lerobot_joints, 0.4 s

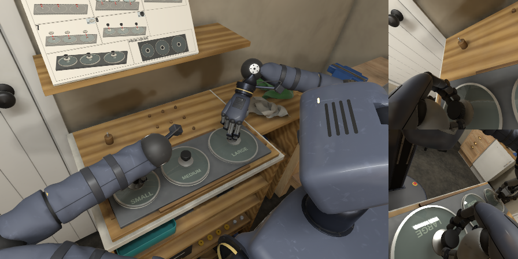R joints 95 54 -87 102 130 -84 -70, 434 -176 85, 0 0 -100, -49 87 0, 28, tips 14 24 125, 23 68 126, 6 66 126, -10 40 66, -21 39 60. L joints 101 52 -89 135 65 -101 102, 444 194 83, 0 0 -100, -92 -40 0, 30, tips 15 -21 124, 24 -66 125, 6 -66 125, -9 -40 66, -21 -39 60. Torso joints 523. Base. Camera 11 306 671, 59 -43 -68, -54 -84 5
{"right_j1.pos": 95.1, "right_j2.pos": 53.8, "right_j3.pos": -86.8, "right_j4.pos": 102.2, "right_j5.pos": 129.5, "right_j6.pos": -83.6, "right_j7.pos": -70.5, "right_grip.pos": 29, "right_thumb_x.pos": 14.4, "right_thumb_y.pos": 23.6, "right_thumb_z.pos": 124.7, "right_index_x.pos": 23.5, "right_index_y.pos": 67.7, "right_index_z.pos": 125.9, "right_middle_x.pos": 5.9, "right_middle_y.pos": 65.8, "right_middle_z.pos": 125.6, "right_ring_x.pos": -9.8, "right_ring_y.pos": 39.8, "right_ring_z.pos": 66.0, "right_little_x.pos": -20.9, "right_little_y.pos": 38.9, "right_little_z.pos": 59.5, "left_j1.pos": 100.6, "left_j2.pos": 51.9, "left_j3.pos": -89.0, "left_j4.pos": 135.0, "left_j5.pos": 65.2, "left_j6.pos": -101.3, "left_j7.pos": 102.4, "left_grip.pos": 31, "left_thumb_x.pos": 14.7, "left_thumb_y.pos": -21.4, "left_thumb_z.pos": 124.2, "left_index_x.pos": 24.0, "left_index_y.pos": -66.0, "left_index_z.pos": 125.1, "left_middle_x.pos": 6.1, "left_middle_y.pos": -65.9, "left_middle_z.pos": 125.5, "left_ring_x.pos": -9.5, "left_ring_y.pos": -40.4, "left_ring_z.pos": 65.7, "left_little_x.pos": -21.4, "left_little_y.pos": -39.3, "left_little_z.pos": 59.8, "t1.pos": 523.0, "forward.pos": 0.0, "left.pos": 0.0, "turn_left.pos": 0.0}

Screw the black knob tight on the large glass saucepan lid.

{"right_j1.pos": 97.2, "right_j2.pos": 62.4, "right_j3.pos": -88.4, "right_j4.pos": 113.0, "right_j5.pos": 120.2, "right_j6.pos": -67.6, "right_j7.pos": -42.8, "right_grip.pos": 12, "right_thumb_x.pos": 15.4, "right_thumb_y.pos": 35.4, "right_thumb_z.pos": 122.3, "right_index_x.pos": 23.5, "right_index_y.pos": 61.2, "right_index_z.pos": 124.7, "right_middle_x.pos": 5.9, "right_middle_y.pos": 62.3, "right_middle_z.pos": 123.9, "right_ring_x.pos": -9.8, "right_ring_y.pos": 39.8, "right_ring_z.pos": 63.0, "right_little_x.pos": -20.9, "right_little_y.pos": 38.9, "right_little_z.pos": 56.5, "left_j1.pos": 99.8, "left_j2.pos": 63.1, "left_j3.pos": -88.2, "left_j4.pos": 136.0, "left_j5.pos": 66.7, "left_j6.pos": -79.5, "left_j7.pos": 68.6, "left_grip.pos": 13, "left_thumb_x.pos": 15.8, "left_thumb_y.pos": -30.1, "left_thumb_z.pos": 123.2, "left_index_x.pos": 23.1, "left_index_y.pos": -63.0, "left_index_z.pos": 124.3, "left_middle_x.pos": 6.2, "left_middle_y.pos": -61.3, "left_middle_z.pos": 123.9, "left_ring_x.pos": -10.5, "left_ring_y.pos": -40.4, "left_ring_z.pos": 62.7, "left_little_x.pos": -21.4, "left_little_y.pos": -39.3, "left_little_z.pos": 56.8, "t1.pos": 523.5, "forward.pos": 0.0, "left.pos": 0.0, "turn_left.pos": 0.0}
